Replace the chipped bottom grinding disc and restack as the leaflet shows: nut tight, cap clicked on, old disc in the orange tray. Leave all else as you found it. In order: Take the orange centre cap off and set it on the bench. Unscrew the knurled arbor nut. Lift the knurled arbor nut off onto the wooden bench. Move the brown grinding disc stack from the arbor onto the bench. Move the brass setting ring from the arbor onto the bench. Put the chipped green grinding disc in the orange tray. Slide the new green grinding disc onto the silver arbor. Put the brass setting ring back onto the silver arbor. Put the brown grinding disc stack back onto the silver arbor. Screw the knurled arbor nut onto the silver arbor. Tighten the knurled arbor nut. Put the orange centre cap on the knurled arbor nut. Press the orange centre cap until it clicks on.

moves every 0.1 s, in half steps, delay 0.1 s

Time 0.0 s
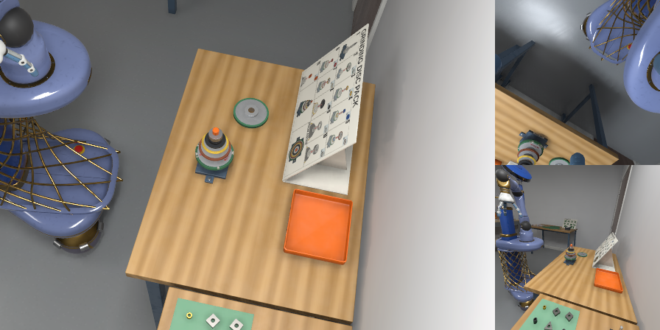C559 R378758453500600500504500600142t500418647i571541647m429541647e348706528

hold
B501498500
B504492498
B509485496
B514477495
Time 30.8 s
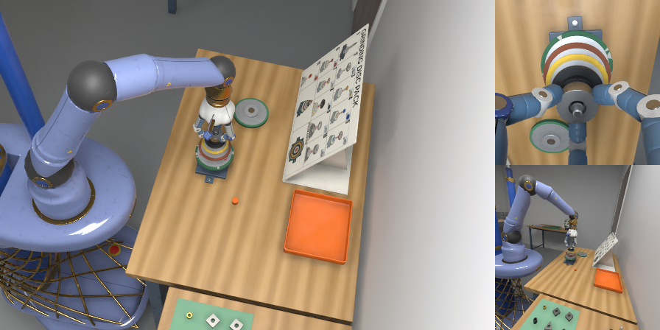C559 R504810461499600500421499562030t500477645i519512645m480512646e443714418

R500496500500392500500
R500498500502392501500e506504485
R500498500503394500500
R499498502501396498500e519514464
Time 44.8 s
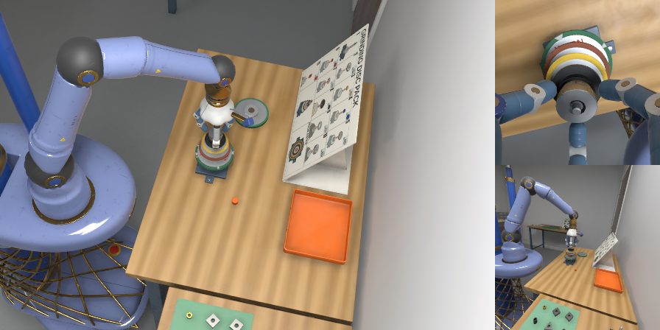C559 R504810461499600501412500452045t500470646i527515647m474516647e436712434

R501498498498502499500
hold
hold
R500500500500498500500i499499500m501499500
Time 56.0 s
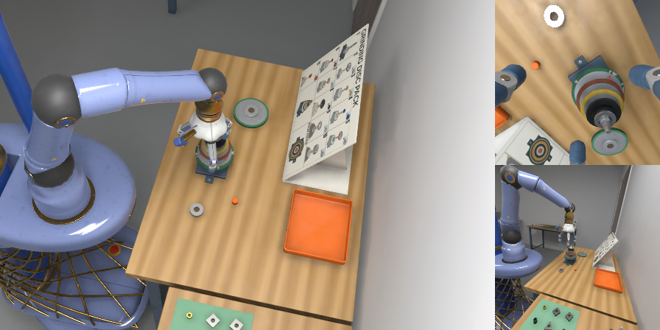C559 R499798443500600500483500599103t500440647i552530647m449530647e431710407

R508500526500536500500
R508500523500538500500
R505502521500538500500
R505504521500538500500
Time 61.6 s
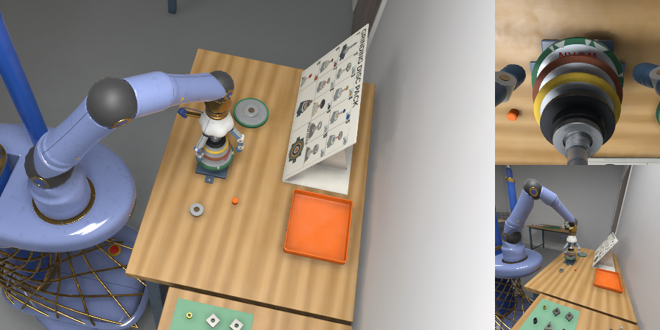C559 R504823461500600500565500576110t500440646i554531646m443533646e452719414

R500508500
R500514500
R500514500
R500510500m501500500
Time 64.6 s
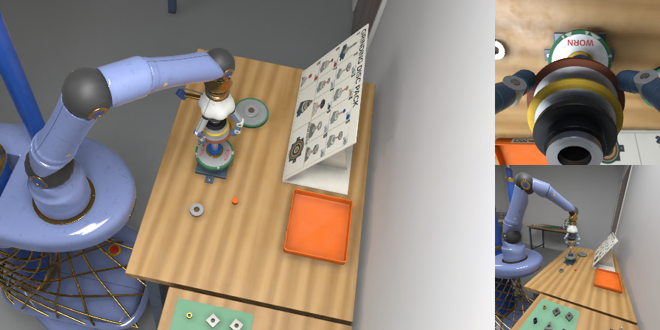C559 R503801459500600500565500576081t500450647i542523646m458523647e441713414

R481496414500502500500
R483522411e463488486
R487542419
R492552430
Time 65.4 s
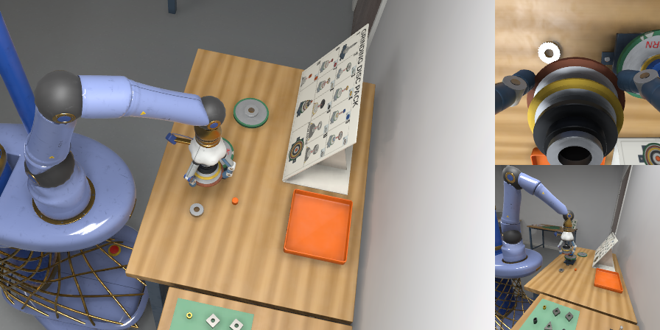C559 R499811432500600501565500576081t500450647i542523646m458523647e431710408

hold
hold
R494516488
R486540475
R480562463
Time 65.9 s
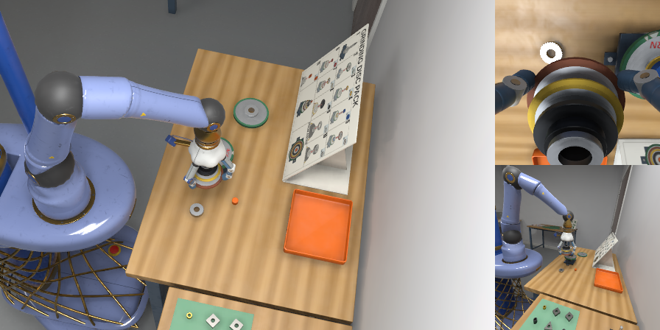C559 R498813430500600500565500576081t500450647i542523646m458523647e431710408

R478578459i477490495
R480586466
R485584477
R491568489
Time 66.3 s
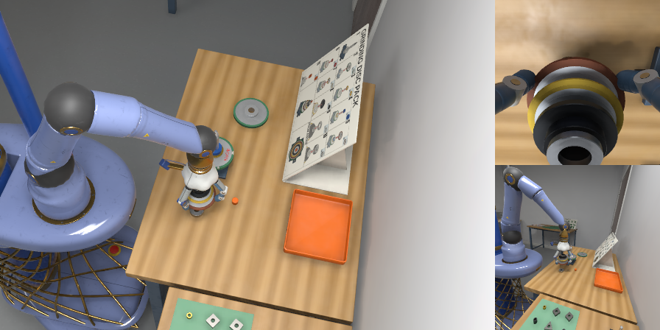C559 R494832422500600500565500576081t500450647i542523646m458523647e439714402

R496548495
R497534500
R499524502
R500512500
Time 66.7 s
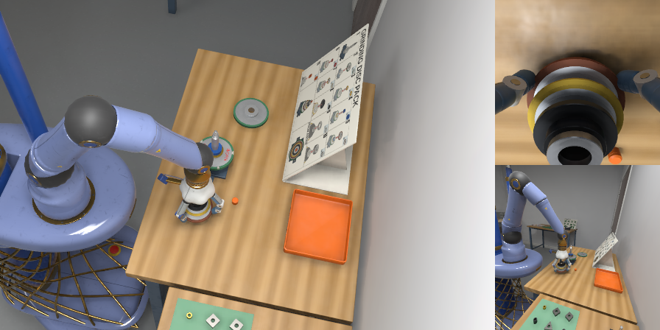C559 R493842421500600500565500576081t500450647i542523646m458523647e445717400

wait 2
R500502500t500506500i488495499m511494499
Rt500501500i500500501m501500500
R500500500t500499500i501500500m499501500
Rt500498500i501501500m499501500
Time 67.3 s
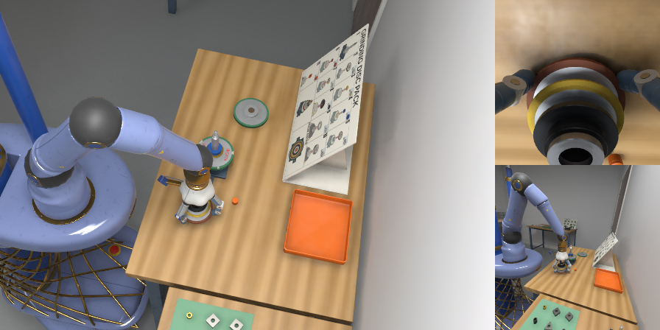C559 R493844421500600500565500576086t500448647i544524647m456525647e446718400

Rt500498500i501501500m499501500
Rt500497500i502501500m498501500
Rt500493500i507505500m493504500
Rt500495500m494504500
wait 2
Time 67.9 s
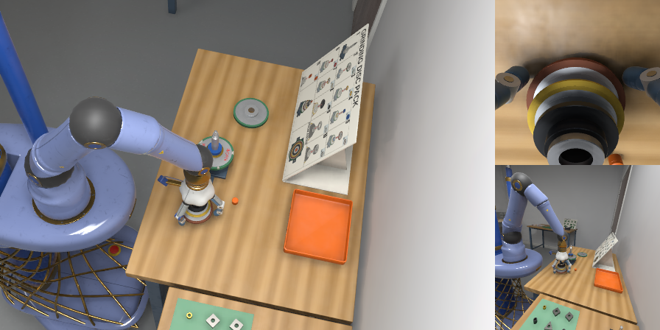C559 R493844421500600500565500576097t500442647i549528647m451527647e446718400

hold
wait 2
R500474500t500507500i495498500m505498500
R500446500t500512500i491495500m510495500
R498420499t500512500i490494500m510494500
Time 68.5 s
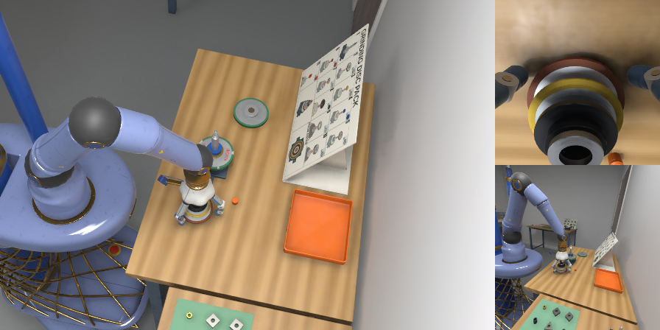C559 R493840421500600500565500576095t500445647i549528647m452528647e442715401

R501402498i490494500m510494500
R503392500t500506500i490494500m509495500
R502392504i496498500m504498500
R506394519t500505500i496498500m504498500
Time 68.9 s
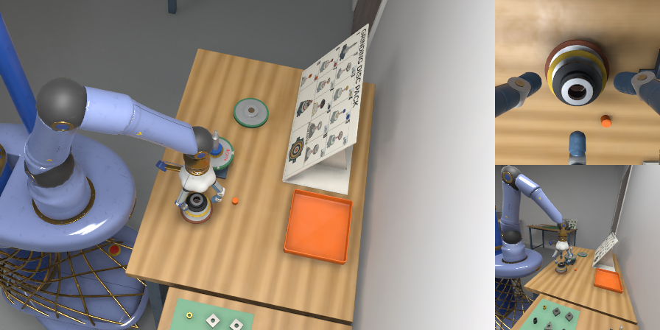C559 R493822421501600500565500576072t500455647i538522647m462522647e430710406

R512402538t500504499i496498499m504497499
R519424566t500511497i486492496m514492496
R524448586t500503499i496498499m503498499e521506495
R527474602t500499501i502501501m497502501
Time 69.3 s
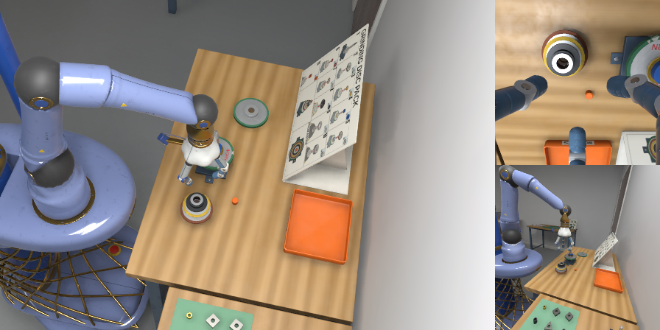C559 R496800431500600500565500576051t500465645i528516645m472516645e424707413

R528492607
R528514604
R525534595t500499500i502501500
R518564570
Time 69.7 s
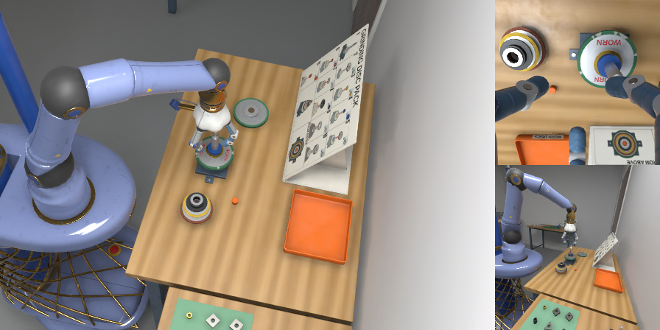C559 R501799451499600500565501576061t500461647i533519647m467519646e435711411

R509590541
R503600517
R499594504
R498574499501498498500
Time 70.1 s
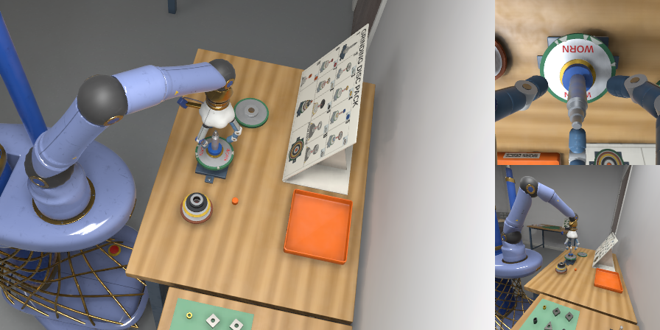C559 R504816461499600500565501576062t500461647i534519646m466520647e449718413

R498550499
R498536499
R498530499e516512495
R501518498
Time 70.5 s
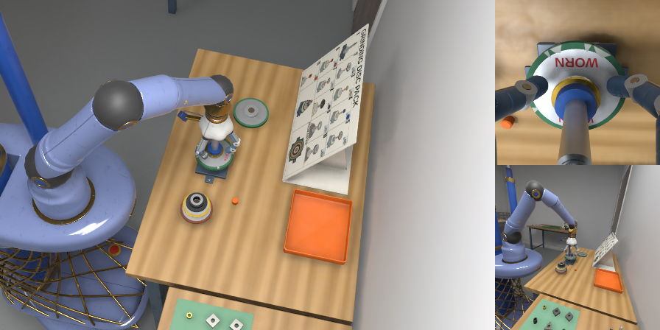C559 R504829461500600500565500576062t500461647i534519646m466520647e455721414

hold
hold
Rt500503500i498499500m502499500
Rt500508500i493496500m507496500
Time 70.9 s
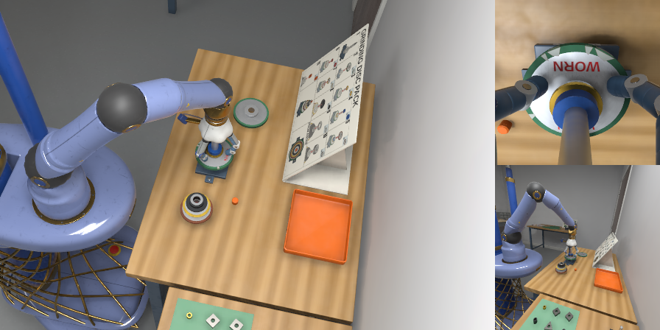C559 R504831461500600500565500576062t500461647i533519646m466520647e456722413

Rt500506500i495497500m505497500
Rt500504499i494497499m506497499
Rt500502500i499499500m501499500
Rt500505500i496498500m501499500
Rt500499500m499500500
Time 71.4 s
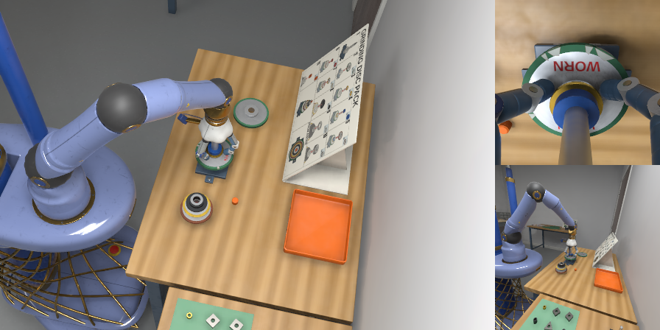C559 R504831461500600500565500576048t500468647i527516646m471517647e456722413

Rt500499500i496498500
Rt500504499i497498499m505497499
Rt500510498i491495497m511494497
R498500499t500513496i487492494m515491495
R498490499
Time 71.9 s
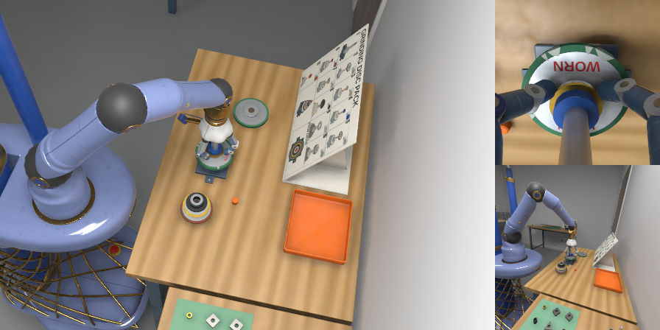C559 R504831461500600500565500576045t500470647i525514646m473516646e456722413

R500480500
R501484498i488494496
hold
R500498500
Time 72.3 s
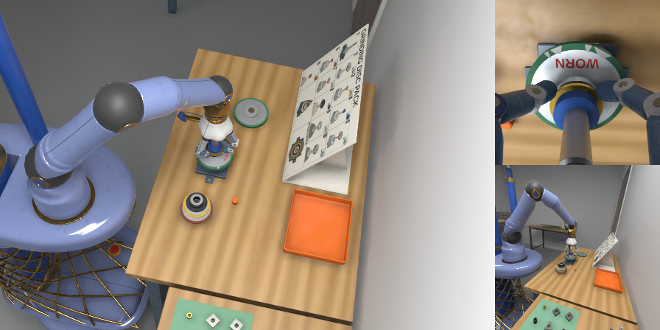C559 R504828461500600500565500576044t500470646i525514646m473517646e455721413

R500498500
R500494500
R501476498i487495495
R501454498
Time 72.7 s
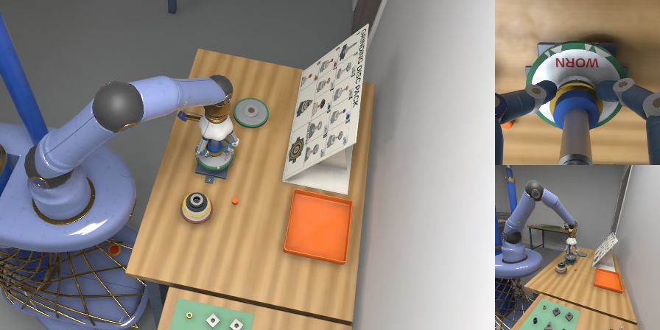C559 R504827461500600500565500576044t500470646i525514646m473517646e455721413

R501432498
R501420498
R501414498
R501416496
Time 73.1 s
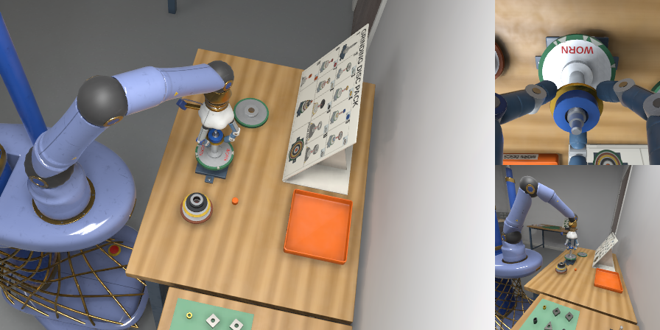C559 R503812461500600500565500576044t500470646i525514646m473517646e448717413

R494428474
R488444449
R479468423
R474490407i488496496m514490495
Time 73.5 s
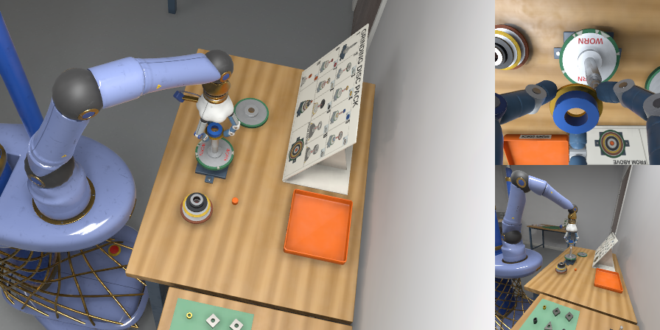C559 R502798454500600501565499576044t500470646i524514646m472517646e438712412

R473502401
R474508400
R475526405
R477546416
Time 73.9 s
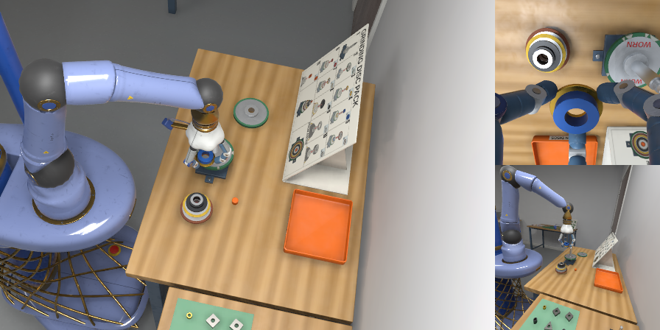C559 R496801430500600501565499576044t500470646i523515646m472516647e422707414

R483568438
R488578462e528510461
R495566484
R498546496i489494496m515492494
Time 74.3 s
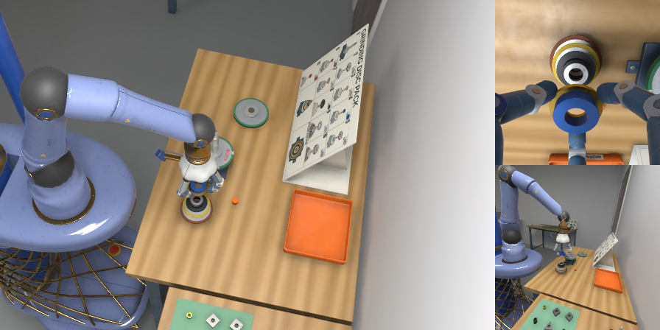C559 R493814421500600501565500576044t500470646i523515646m472516647e425708409

R499524502
hold
hold
hold
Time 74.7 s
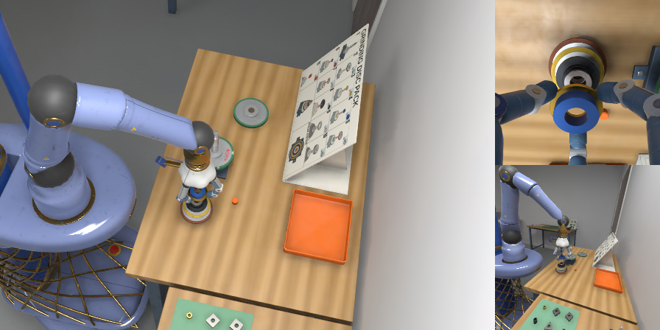C559 R493819421500600500565500576044t500470646i524515646m472517646e428709406

R497518500
R496534502
R496536502
R496530502
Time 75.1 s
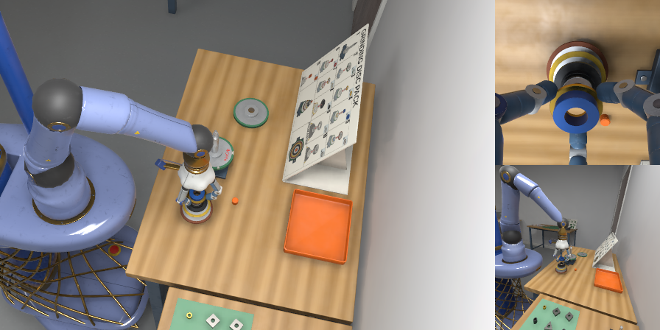C559 R493825421500600500565500576044t500470646i524515646m472517646e432711404

R497526500
R499522502
R499512502
R500504500
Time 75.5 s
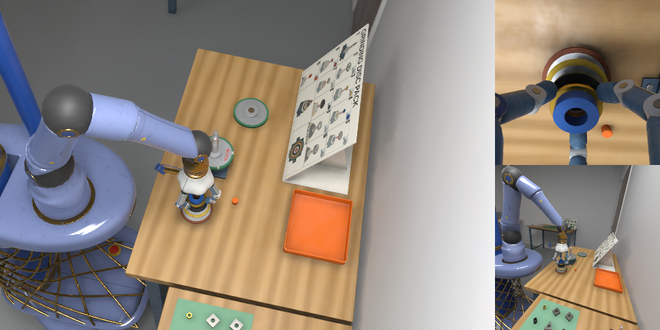C559 R492829421500600500565500576044t500470646i524515646m472517646e435712402

hold
hold
Rt500510497i489496496m514490494
Rt500501501i497500501m507495499
Rt500482505i513508505m491504503
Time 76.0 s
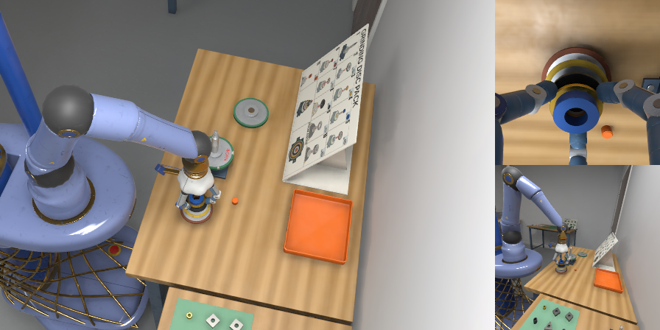C559 R492829421500600500565500576045t500470647i524515646m472517646e435712402

Rt500466505i534519505m473515504
Rt500455500i542523500m458524500
Rt500465495m465520497
Ri519510494
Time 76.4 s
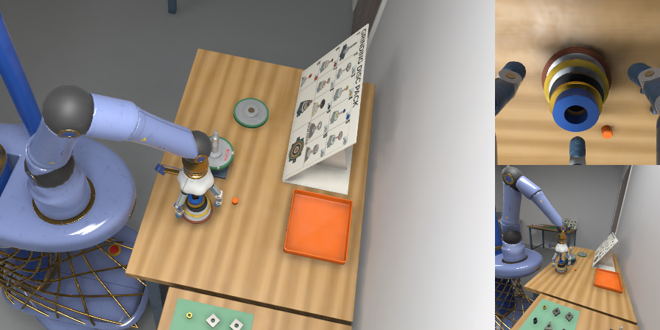C559 R492829421500600500565500576120t500431651i558534651m442534651e435712402

Rt500493498i509505497
Rt500499500
Rt500499500
R500498500t500503500i498499500m501499500
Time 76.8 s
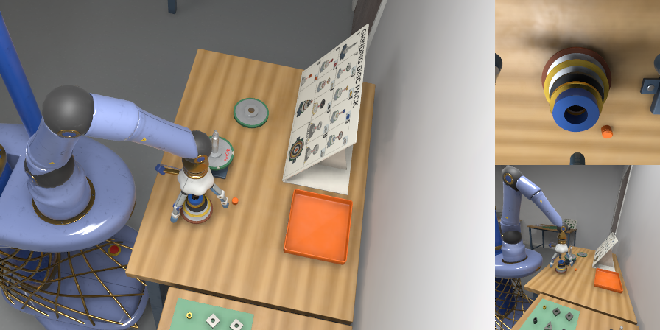C559 R492829421500600500565500576142t500419647i571541647m430541647e435712402

R500486500t500512500i493496500m506496500
R500470500i490494500m510494500
R500454500t500509499i491495499m509495499
R501440498t500506499i491495499m509495499
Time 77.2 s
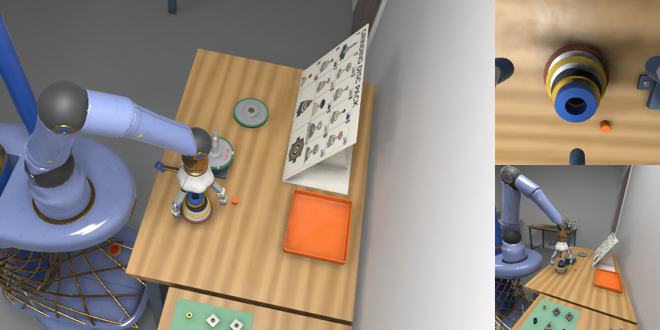C559 R492823421500600500565500576124t500431647i561535647m439535647e430710405

R500430500t500505500i491495500m509495500
R500426503t500505500i490494500m511494500
R503424512t500505500i489494500m511494500
R506428522t500507500i490494500m510494500
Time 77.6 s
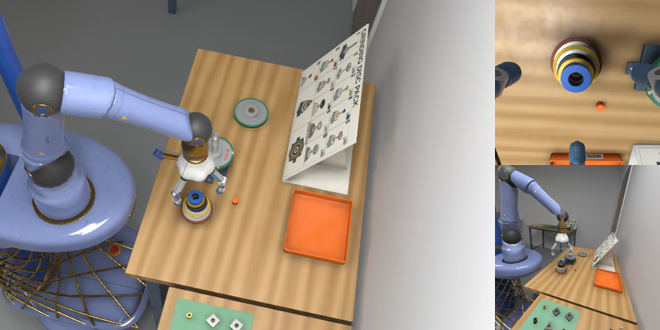C559 R492808422500600500565500576102t500438647i550529647m451528647e421707413

R507440538505502496500t500507500i490494500m510494500
R510454551513502489500t500508500i490494498m511494497
R510472564517500487500t500508499i490494494m510494493
R511486570518500486500t500509500i490494491m510494490
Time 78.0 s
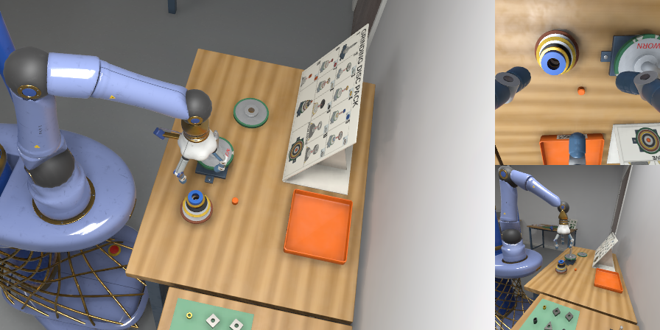C559 R494798431505600505565492576080t500446647i539523646m462522645e416706419

R513498574518500486500t500508500i489494488m510494489
R512506575518500486500t500511495i496498494m504498494
R510522564517500487500t500512491i497498495m504498496
R508536553513500489500t500512488i498499498
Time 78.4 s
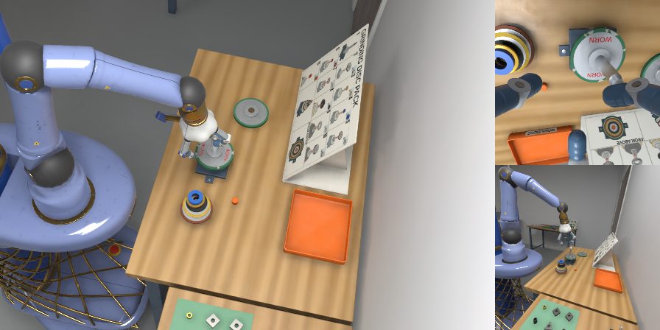C559 R497798447515597517563477574056t500458644i528517635m472516634e413706422

R507554538508500493500t500510493i496498497m503498497
R505566524505500496500t500511499i487493493m512493493
R502568511t500497502i500499500m500501500e557512452
R499562504t500499497m497502502
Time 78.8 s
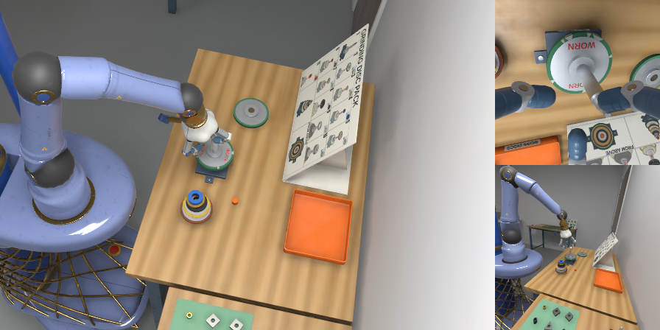C559 R498810454519596522563471573036t500472636i521513630m479512630e420707417

R499546502t500497497i506503503
R499532502t500501497
R497518500
Rt500501499
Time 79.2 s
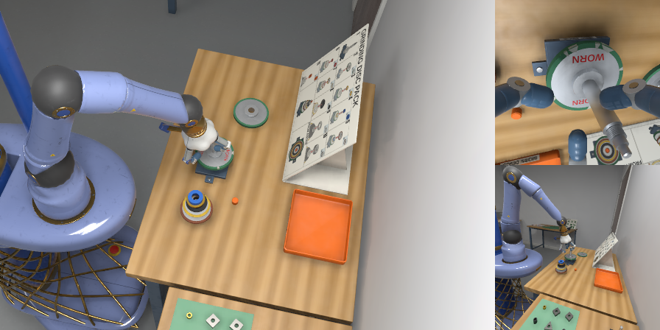C559 R498819455519596522562471572045t500469633i526515632m474515633e429709411

R500500500
hold
Ri492496504m508495504
Ri506504506m493504506
Ri512507505m489506505
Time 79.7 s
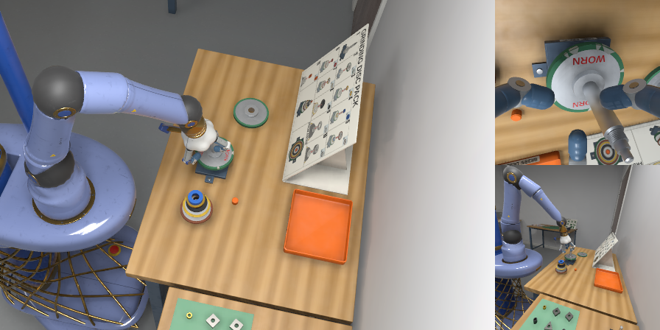C559 R498820455519596522562471572044t500469633i525514633m474515634e430709411

Ri516509505m484509505
Ri512507504m488507504
Ri508505504m492505504
Ri507504503m493504503
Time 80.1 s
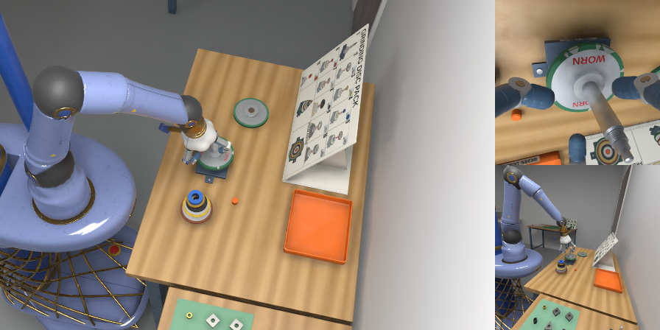C559 R498820455519596522562471572065t500470633i539523641m460523642e430709411

Ri507504503m493504503
Ri507504503m493504503
Ri507504502m493504502
Ri507504502m493504502
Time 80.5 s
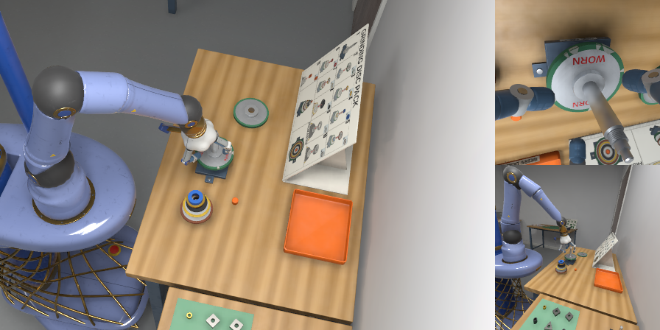C559 R498820455519596522562471572077t500470633i547527645m453527645e430709411

Ri507504502m493504502
Ri507504501m493504501
R500502500i507504501m493504501
R500514500i507504500m492504500
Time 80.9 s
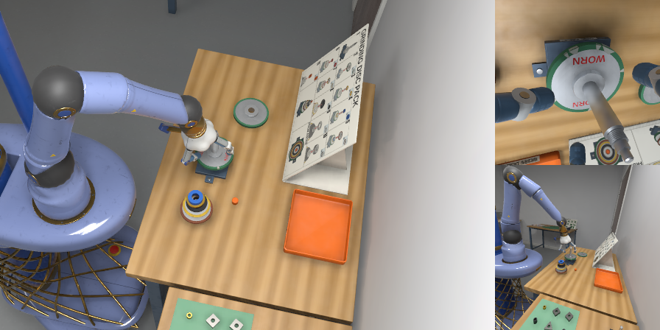C559 R498820455519596522562471572092t500470633i556533647m443533647e430709411

R500528500i507504500m492504500
R500538500i507504500m492505499
R500540500500498500500i507504499m492505498
R499540502i507504499m492505498
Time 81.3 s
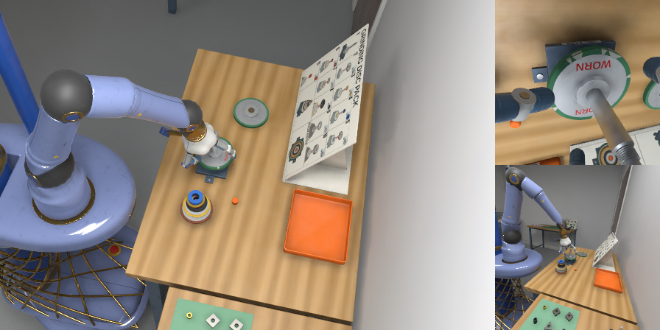C559 R498825455519596522563471572104t500470633i564537647m434538647e434711410

R500538500i507504498
R500532500
R500526503i503502499
R504518505
